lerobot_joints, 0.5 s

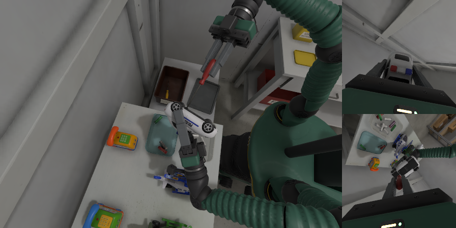R joints 8 19 9 57 54 88 -49, 533 6 377, 17 84 -52, -86 38 34, 19. L joints 44 22 28 116 113 87 150, 567 136 315, 56 -73 39, 6 51 86, 79. Torso joints 376. Base. Camera 549 323 734, 10 -38 -92, -93 -36 5
{"right_j1.pos": 8.3, "right_j2.pos": 19.3, "right_j3.pos": 9.4, "right_j4.pos": 57.4, "right_j5.pos": 54.0, "right_j6.pos": 87.8, "right_j7.pos": -49.4, "right_grip.pos": 17, "left_j1.pos": 44.0, "left_j2.pos": 21.6, "left_j3.pos": 28.4, "left_j4.pos": 115.5, "left_j5.pos": 113.2, "left_j6.pos": 86.5, "left_j7.pos": 149.9, "left_grip.pos": 72, "t1.pos": 376.3, "forward.pos": 0.0, "left.pos": 0.0, "turn_left.pos": 0.0}

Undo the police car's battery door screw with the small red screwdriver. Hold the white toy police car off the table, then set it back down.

{"right_j1.pos": 11.9, "right_j2.pos": 19.8, "right_j3.pos": 15.9, "right_j4.pos": 57.2, "right_j5.pos": 50.8, "right_j6.pos": 85.9, "right_j7.pos": -116.6, "right_grip.pos": 0, "left_j1.pos": 43.9, "left_j2.pos": 21.5, "left_j3.pos": 28.7, "left_j4.pos": 115.6, "left_j5.pos": 113.3, "left_j6.pos": 86.6, "left_j7.pos": 150.0, "left_grip.pos": 63, "t1.pos": 376.4, "forward.pos": 0.0, "left.pos": -0.1, "turn_left.pos": 0.0}
